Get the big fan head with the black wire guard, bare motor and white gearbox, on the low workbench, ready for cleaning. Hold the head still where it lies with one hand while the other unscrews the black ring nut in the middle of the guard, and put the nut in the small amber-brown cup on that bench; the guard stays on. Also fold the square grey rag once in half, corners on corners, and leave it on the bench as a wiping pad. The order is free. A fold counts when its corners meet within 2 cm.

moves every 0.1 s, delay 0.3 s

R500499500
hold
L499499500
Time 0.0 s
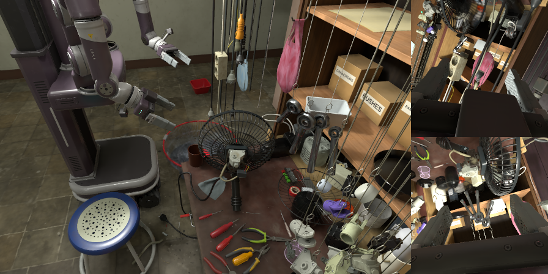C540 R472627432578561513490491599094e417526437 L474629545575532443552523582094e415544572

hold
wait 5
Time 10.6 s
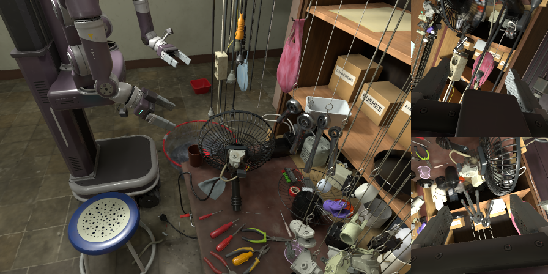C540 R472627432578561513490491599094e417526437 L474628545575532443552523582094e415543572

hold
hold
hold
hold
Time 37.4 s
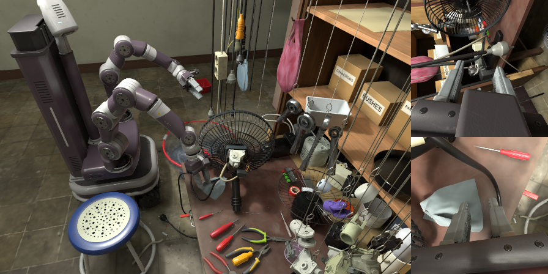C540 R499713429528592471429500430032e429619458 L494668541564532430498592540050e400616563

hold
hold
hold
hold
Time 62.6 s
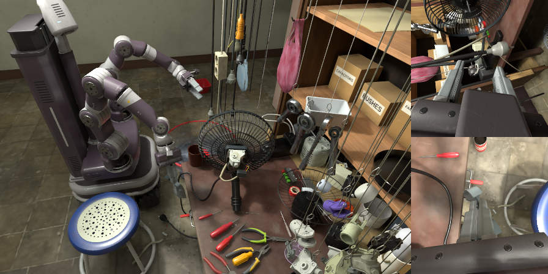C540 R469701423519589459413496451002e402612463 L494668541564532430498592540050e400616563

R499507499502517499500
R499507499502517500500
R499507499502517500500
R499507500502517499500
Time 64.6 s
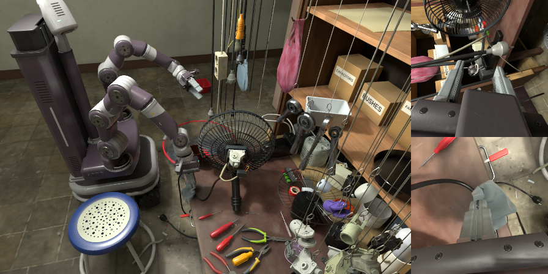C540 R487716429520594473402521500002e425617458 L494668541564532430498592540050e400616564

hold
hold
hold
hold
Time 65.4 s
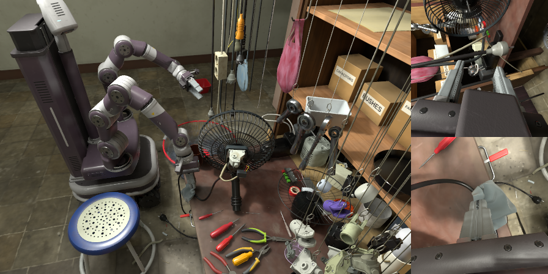C540 R487716429520594473402521500002e425616458 L494668541564532430498592540050e400616564

hold
hold
hold
hold
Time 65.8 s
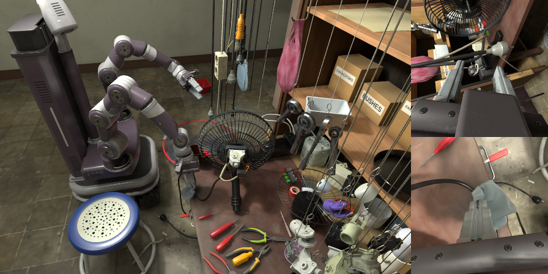C540 R487716429520594473402521500002e425616458 L494668541564532430498592540050e400616564

hold
hold
hold
hold
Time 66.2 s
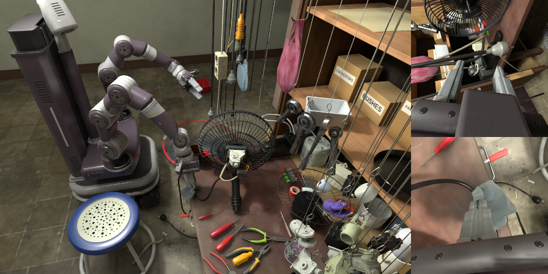C540 R487716429520594473402521500002e425616458 L494668541564532430498592540050e400616564

hold
hold
hold
hold
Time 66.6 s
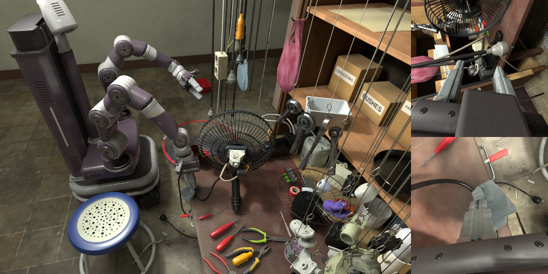C540 R487716429520594473402521500002e425616458 L494668541564532430498592540050e400616564

hold
hold
hold
hold
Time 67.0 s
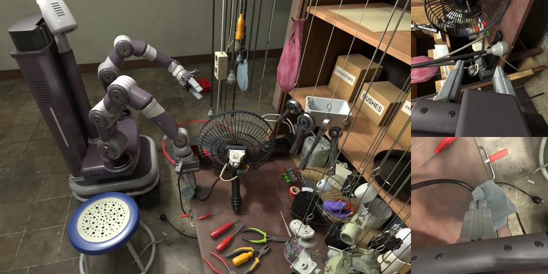C540 R487716429520594473402521500002e425616458 L494668541564532430498592540050e400616564

hold
hold
hold
hold
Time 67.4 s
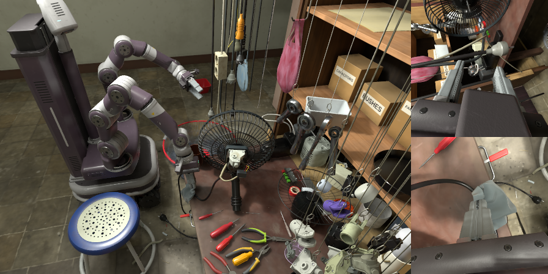C540 R487716429520594473402521500002e425616458 L494668541564532430498592540050e400616564

hold
hold
hold
hold
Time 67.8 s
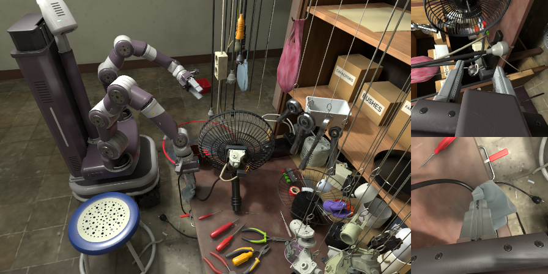C540 R487716429520594473402521500002e425616458 L494668541564532430498592540050e400616564

hold
hold
hold
hold
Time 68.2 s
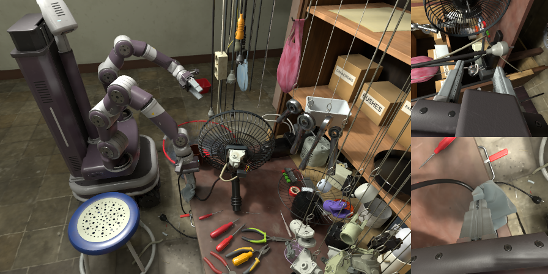C540 R487716429520594473402521500002e425616458 L494668541564532430498592540050e400616564

hold
hold
hold
hold
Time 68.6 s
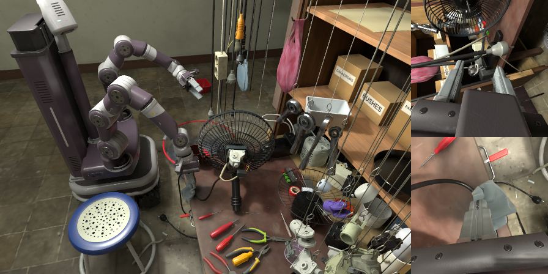C540 R487716429520594473402521500002e425616458 L494668541564532430498592540050e400616564

hold
hold
hold
hold
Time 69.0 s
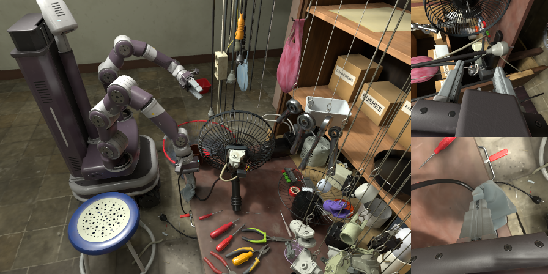C540 R487716429520594473402521500002e425616458 L494668541564532430498592540050e400616564

hold
hold
hold
hold
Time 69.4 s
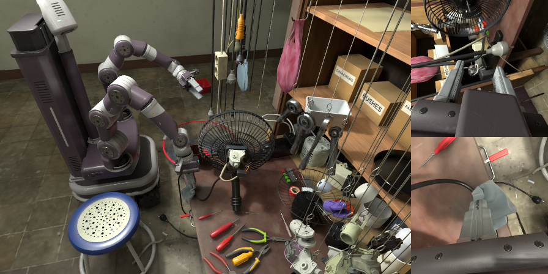C540 R487716429520594473402521500002e425616458 L494668541564532430498592540050e400616564

hold
hold
hold
hold
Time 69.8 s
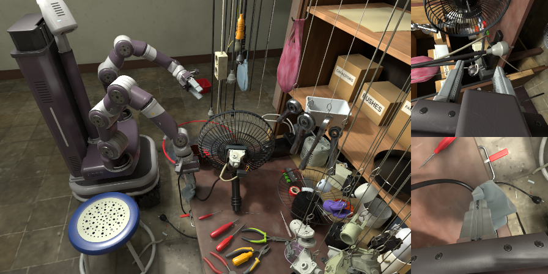C540 R487716429520594473402521500002e425616458 L494668541564532430498592540050e400616564

hold
hold
hold
hold
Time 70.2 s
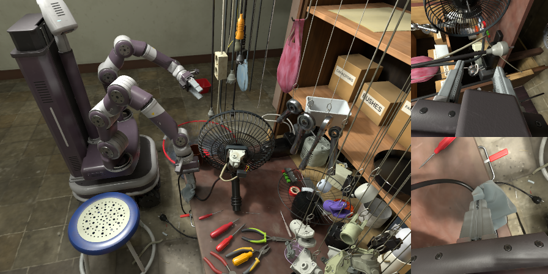C540 R487716429520594473402521500002e425616458 L494668541564532430498592540050e400616564

hold
hold
hold
hold
